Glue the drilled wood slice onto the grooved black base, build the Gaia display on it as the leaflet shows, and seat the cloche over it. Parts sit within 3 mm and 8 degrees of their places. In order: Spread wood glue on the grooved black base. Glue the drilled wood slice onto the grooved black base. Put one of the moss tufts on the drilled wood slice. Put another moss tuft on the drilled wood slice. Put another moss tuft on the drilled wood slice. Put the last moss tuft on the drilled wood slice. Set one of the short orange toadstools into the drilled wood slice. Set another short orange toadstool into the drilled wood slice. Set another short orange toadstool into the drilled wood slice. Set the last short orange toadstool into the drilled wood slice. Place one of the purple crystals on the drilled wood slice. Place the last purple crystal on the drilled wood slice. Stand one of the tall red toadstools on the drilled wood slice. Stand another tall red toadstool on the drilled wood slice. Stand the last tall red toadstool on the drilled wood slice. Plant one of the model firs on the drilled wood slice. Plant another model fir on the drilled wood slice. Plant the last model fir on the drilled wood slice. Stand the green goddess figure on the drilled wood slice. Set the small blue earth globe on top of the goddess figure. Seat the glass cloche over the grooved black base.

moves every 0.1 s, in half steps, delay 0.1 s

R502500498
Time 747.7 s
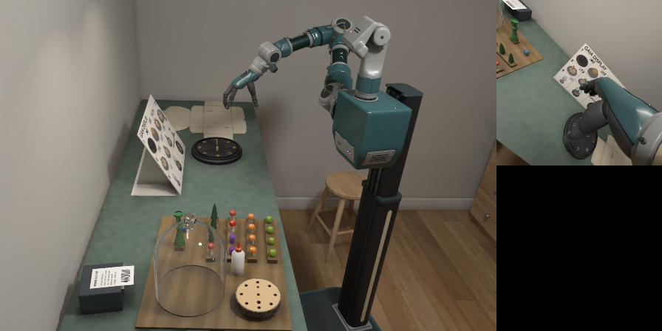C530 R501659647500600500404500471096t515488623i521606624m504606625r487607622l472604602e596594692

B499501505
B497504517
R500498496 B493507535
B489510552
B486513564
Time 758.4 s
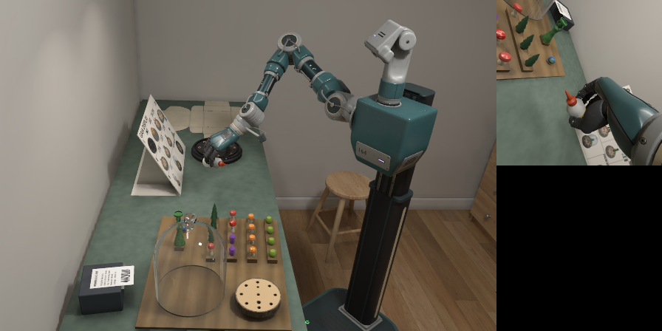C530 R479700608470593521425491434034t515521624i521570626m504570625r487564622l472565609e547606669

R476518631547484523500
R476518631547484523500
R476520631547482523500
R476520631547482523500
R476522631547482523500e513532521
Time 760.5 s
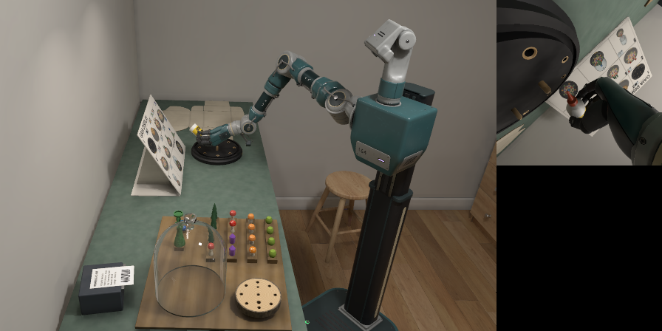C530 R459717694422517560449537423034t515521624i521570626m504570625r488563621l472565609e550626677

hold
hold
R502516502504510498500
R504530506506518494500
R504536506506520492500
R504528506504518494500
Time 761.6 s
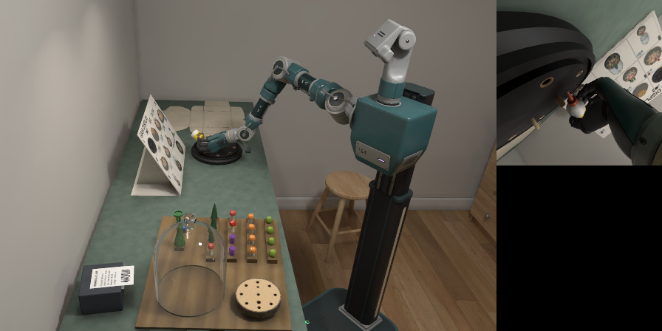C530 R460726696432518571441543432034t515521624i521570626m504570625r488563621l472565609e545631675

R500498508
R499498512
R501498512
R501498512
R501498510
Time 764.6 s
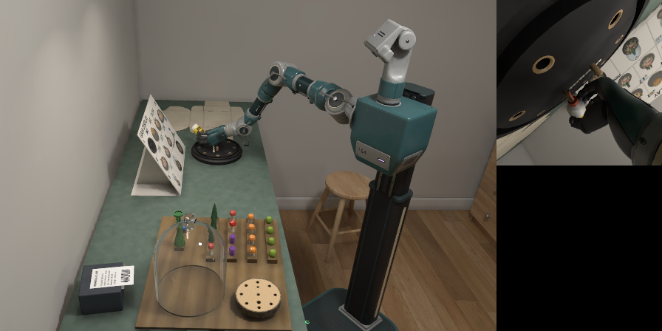C530 R458726715432518571441543432034t515521624i521570626m504570625r487562621l472565609e542634673

R501498510
hold
R502498500
hold
hold
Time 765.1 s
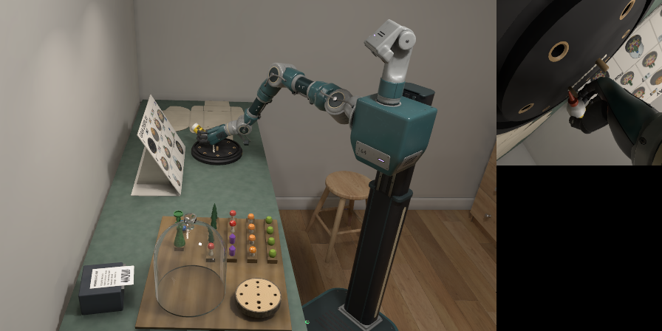C530 R458726717432518571441543432034t515521624i521570626m504570625r487562621l472565609e541635673

R502482496
R503464490498502502500
R507446476494504500500
R511440453486506495500
R516442423478508491500
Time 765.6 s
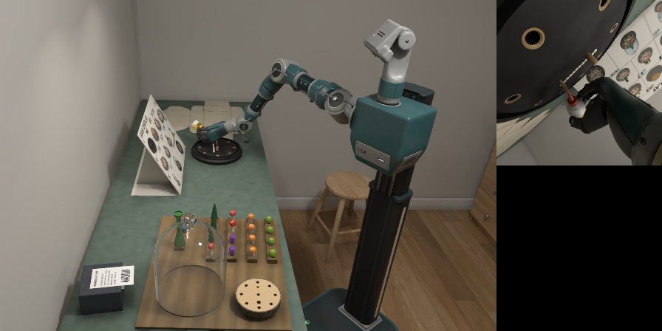C530 R458721715433519571440542432034t515521624i521570626m504570625r487562621l472565609e545630675

R520452395471512490500
R523464375465514488500
R524470365461514486500
R524472363459514486500
R524474365459516486500
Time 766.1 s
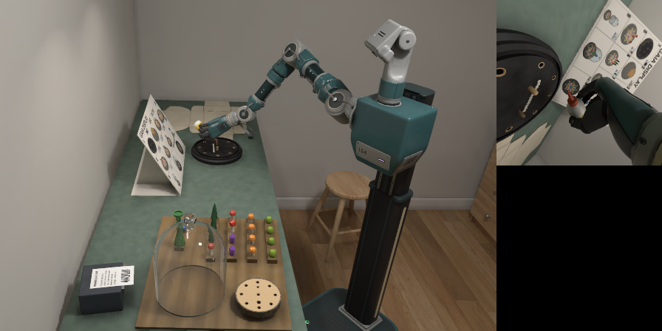C530 R464711690443543570436530429034t515521624i521570626m504570625r487562621l472565609e555613676

R526474367461516486500
R526474367461516486500
R526474367461516486500e482460469
R524474369461516486500e480464469
R526476369461516486500e482472471
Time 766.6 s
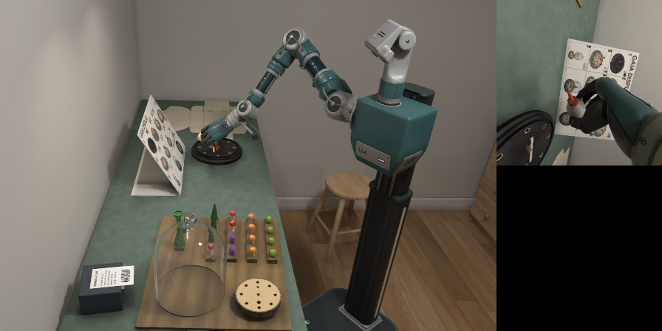C530 R471706656459572556429514431034t515521624i521570626m504570625r487562621l472565609e552601669

R526476369459516486500e483480477
R526478369459514486500e481488481
R525476371459514486500e481496485
R525480371461516486500e479506489
R527480371461516486500e476520495
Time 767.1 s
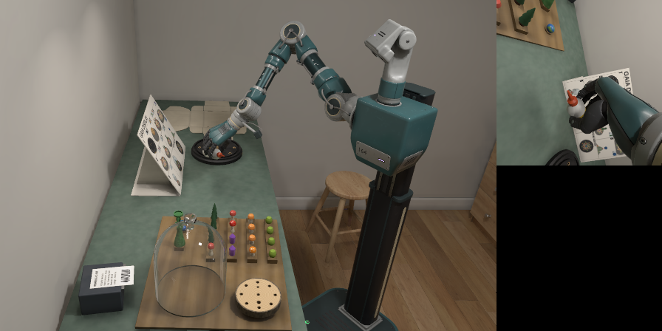C530 R478701622476592532422501438034t515521624i521570626m504570625r487562621l472565609e548595663

R527482371461516486500e472534502
R527482371459516486500e468550506
R528486369459516486500e461570512
R525488373461514488500e459592514
R522490397469512490500
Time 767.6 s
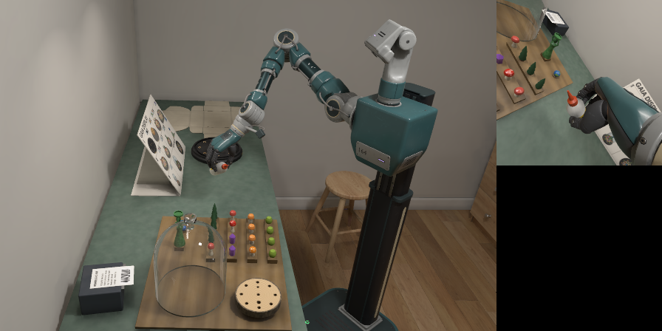C530 R485697588491600500413493451034t515521624i521570626m504570625r487562621l472565609e540605663

R518494423476508493500
R516494437480506493500
R514496439480506495500
R511496441480508495500e494680502
R514498437480508493500e497690484
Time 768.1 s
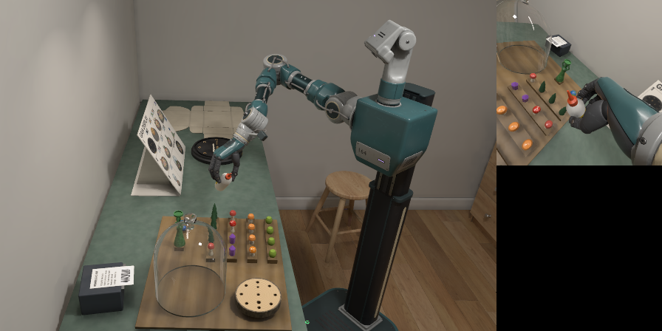C530 R489696567498598479409490460034t515521624i521570626m504570625r487562621l472565609e533631666

R516498429478508493500e494660462
R518498423478508493500e489616449
R523502407472510490500
R526504387467514488500
R529510373461516486500
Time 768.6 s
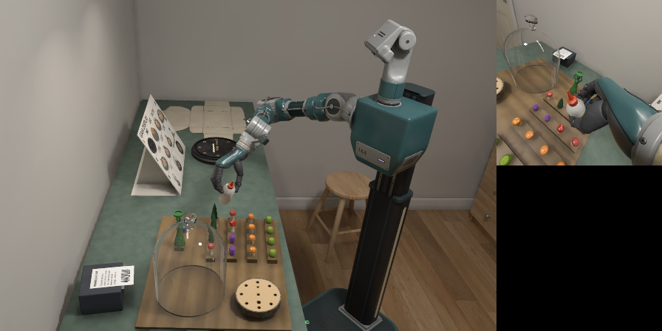C530 R493695548503592460405490470034t515521624i521570626m504570625r487562621l472565609e531671655

R530512369459516486500
R529520371461516486500
R531526374461516488500
R528548393467512490500e549578417
R523568419474510493500e555560447
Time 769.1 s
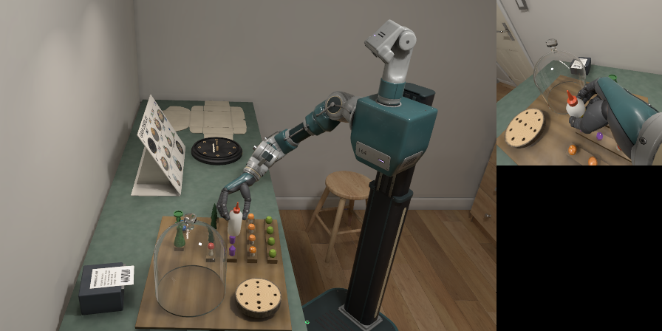C530 R500699515506573432401495485034t515521624i521570626m504570625r487562621l472565609e535700627

R513574455484506495500
R507564480492504498500
R502542498
hold
hold
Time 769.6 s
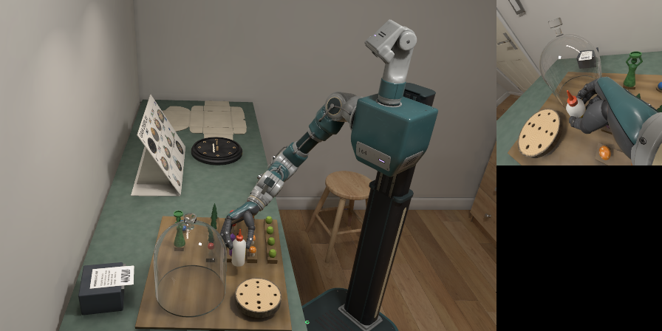C530 R503714503506563423400498491034t515521624i521570626m504570625r487562621l472565609e546710619

hold
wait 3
R502498502
hold
hold
hold
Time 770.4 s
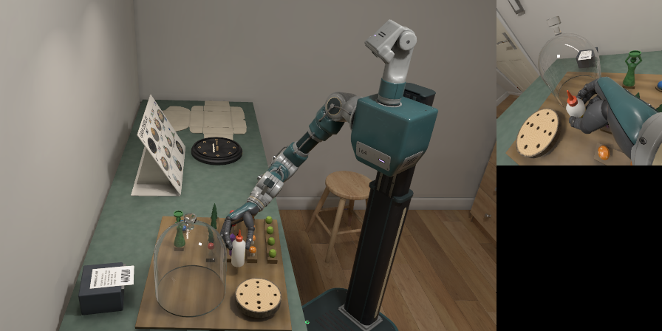C530 R503714503505563423400498491034t515521624i521570626m504570625r487563621l472565609e546710620

R504512500502500498500
R502524498506500496500
R502536498
R502534498
R504532502
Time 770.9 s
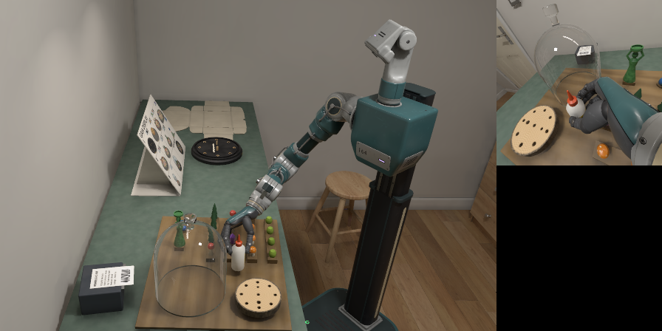C530 R503720503507565425400500491034t515521624i521570626m504570625r487563621l472565609e546710619

R504522500
R502516500
R502510500
hold
hold
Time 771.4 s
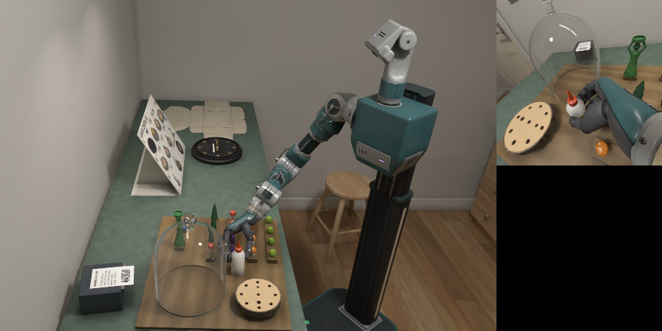C530 R503725503507565424400499491034t515521624i521570626m504570625r487563621l472565609e549711620

hold
Rt500515497i500490498m501495499
Rt500505499i500497499m500498499
Rt500499500i500501500m500501500r500501500l500501500
R502500498t500499500i500501500m500501500r500502500l500502500
Rt500499500i500502500m500502500r500503500l500503500
Rt500498500i500502500m500503500r500503500l500503500
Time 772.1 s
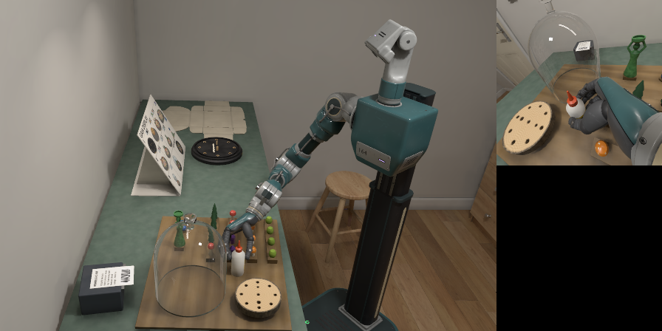C530 R503725503507565425400500491037t515519624i521572626m504571625r487564621l472567609e549711620

Rt500495500i500506500m500506500r500507500l500507500
Rt500493500i500508500m500508500r500514500l501512500
Rt500495500r500514500l501511500
Rt500498500l500508500
Rl500504500
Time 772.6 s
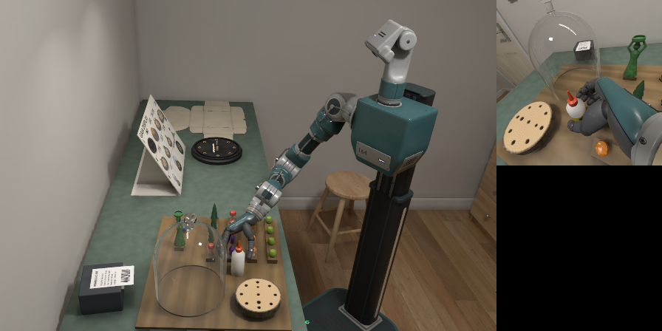C530 R503725503507565425400500491052t515513624i521580626m504580625r487579622l473580609e549711620

hold
R504496500t500501500
R504480500e486492503
R502458500
R502430500
R502408498
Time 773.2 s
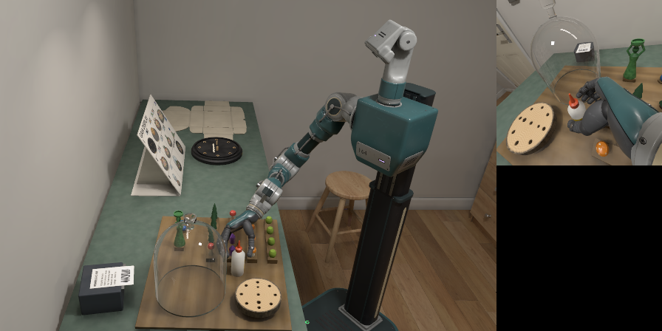C530 R503721503507565425400500491052t515513624i521580626m504581625r487581622l473583609e547710620

R507384490506504498500
R511374479514510497500e440470420
R520390457529522492500e440464362
R530420438541534488500e450452315
R538450422549540485500e469436298
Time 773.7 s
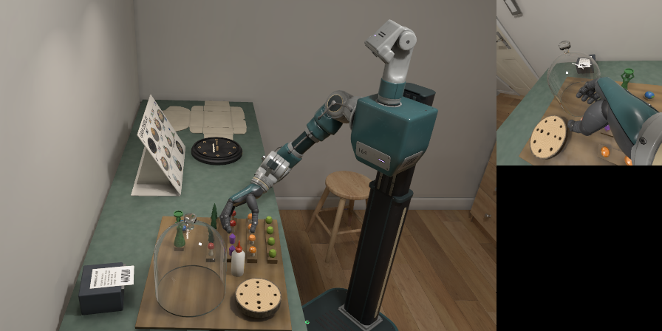C530 R504695500503572430400503499052t515513624i521580626m504581625r487581621l473583609e536705604

R543468420549540487500e464404326
R538482436539528490500e424356397
R518494465528522494500e410344457
R503502488522520493500e437372474
R507504484518516493500e472406464
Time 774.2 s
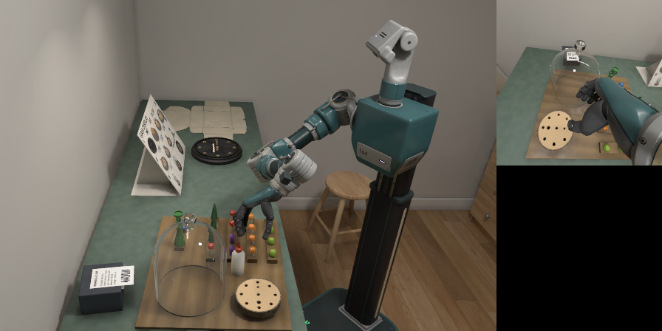C530 R512688484495591460405507529052t515513624i521580626m504581625r487581621l473583609e521678570

R513502475516512493500e488418457
R516502469518514493500e501420448
R518514459527522491500e522416423
R523526447535528490500e552418395
R525550445537530490500e574436390
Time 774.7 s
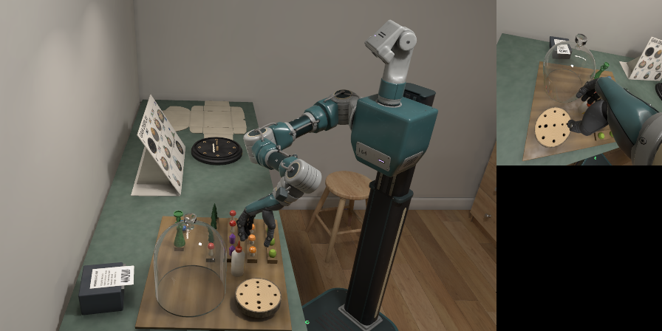C530 R514690479496597477411507545052t515513624i521580626m504581625r487581621l473583609e519656557

R523584453531526492500e586476403
R514610471520518495500e578520428
R505616486e556548459
R502600500502502498500
R500578504
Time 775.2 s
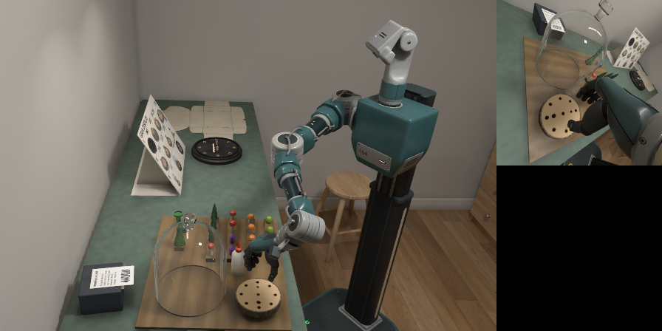C530 R519712469500600500421500561052t515513624i521580626m504581625r487581621l473583609e538652536

R502548504
R502522502
hold
hold
hold
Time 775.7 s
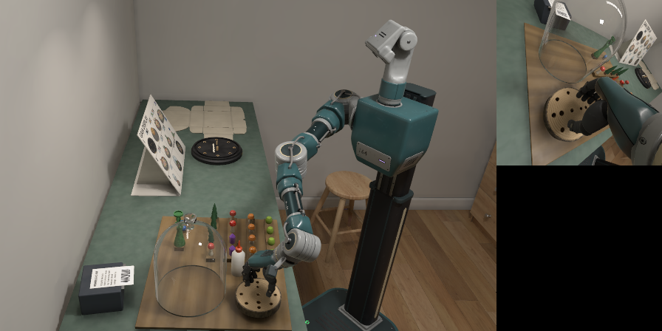C530 R518723470500600500421500561052t515513624i521580626m504581625r487581621l473583609e540659536

hold
Rt500494501i500508499m500503500r500501500
Rt498478499i500525495m500515498r500509500l499504499
Rt499465493i500537489m500534492r500521498l499515496
R502500500t500462486i500535486m500542486r500539488l498530487
Rt500472485m500530488r500539484l498532482
Rt500484487i500514491r500527486l499523482
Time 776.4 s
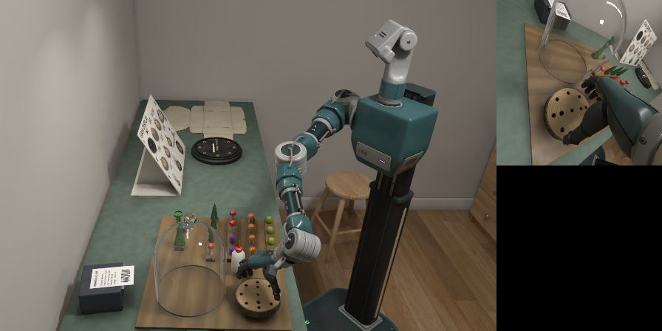C530 R518723470500600500421500561096t514480619i521616616m504612619r487603619l471599605e540659536

Rt501493493m500507495l500512489
Rt501497496m500505496r500504497
R504502502l499504495
R504516500l499504496
R502534498
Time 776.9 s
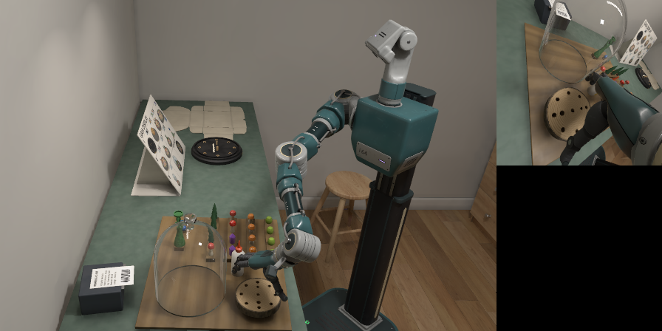C530 R518723470500600500421500561096t515464606i521630607m504630608r487630605l470622587e541659536

R502546498
R502544500
R504534502
R502520502
R502508502
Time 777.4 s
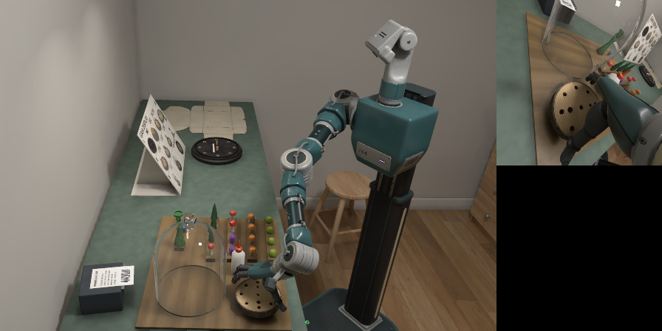C530 R518733469500600500421500561096t515464606i521630607m504631608r487630605l470624585e545664534

R502502502
hold
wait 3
Rt500503503i500496503m500497503r500498502l501497504
Rt500505505i500494505m500495505r500495504l502495506
Ri500494505m500495505
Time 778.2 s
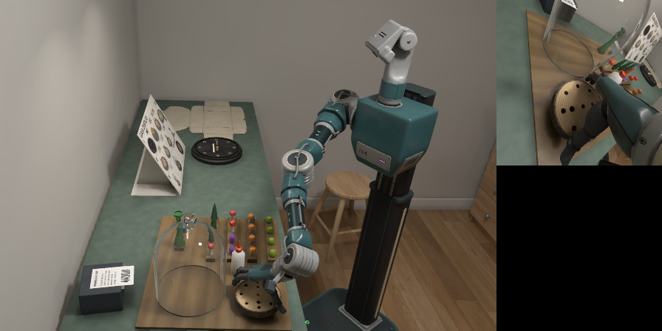C530 R519734469500600500421500561096t515465607i521628609m504629610r487629606l470622587e546664534

Rt500503503i500495504m500494504r500495504l501495505
Rt500502502i500495504m500494504r500496504l501495505
Rt500503502m500494504r500496504l500495504
Rt500503502i500500499m500495504r500496504l500495504
Rt500503502i500501498m500495503r500495504l500495504
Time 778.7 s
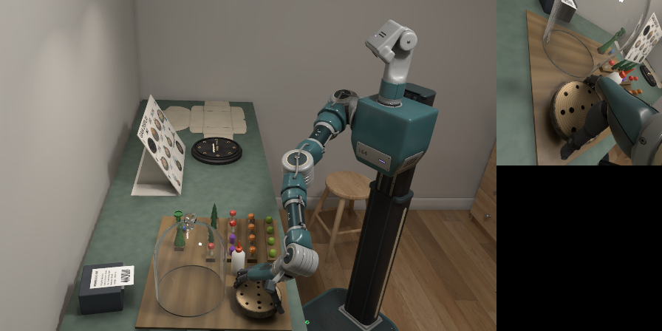C530 R518734469500600500421500561096t515470612i521621615m504621617r487622612l472614595e546664534

Rt500501501i500498501m500499500r500493504l500499501
Rt500505503i500493504m500497500
Rt500514507i499489506m500494501r500497502
Rt501522509i499487506m500492502r500497501
Rr501496501
Rt501523508i499485506m500489504r501495502l500497502
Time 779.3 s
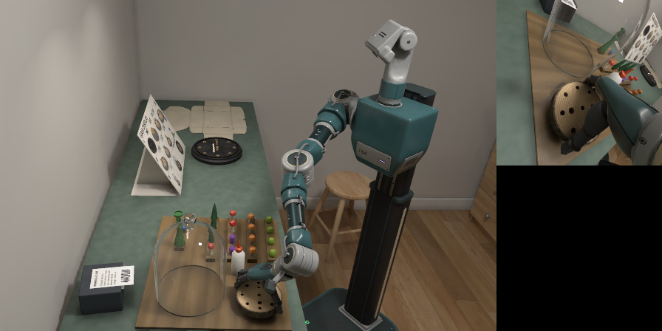C530 R518734469500600500421500561096t515475616i521618616m504618617r487616616l472612597e546664534

Rt500522507r501497501
hold
Rt499521507m501489503r501496501l500499501
hold
R500492502
R500476502t498520506
R500454502
